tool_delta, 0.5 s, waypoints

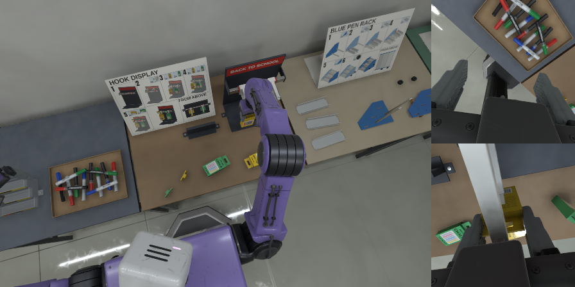R 143 916 410, 0 100 0, 96 0 27, 52. L -619 738 85, 0 100 0, 63 0 77, 94. Base. Camera 1919, 0 95 30, 100 0 0

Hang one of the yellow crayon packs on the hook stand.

R526500499500501500490 L499499500 B500500500
